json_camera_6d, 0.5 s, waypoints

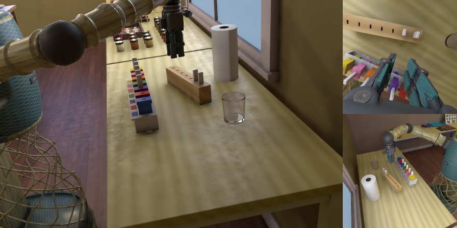R 15 -235 1326, 9 89 45, 33 40 -85, 29. Camera 604, -11 -89 -45
{"arm": {"position": [0.015, -0.235, 1.326], "rotation": [0.940, -0.222, 0.259, 0.330, 0.402, -0.854], "gripper": 0.029}}

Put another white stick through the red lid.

{"arm": {"position": [0.103, -0.214, 1.380], "rotation": [0.897, -0.279, 0.343, 0.431, 0.374, -0.821], "gripper": 0.029}}
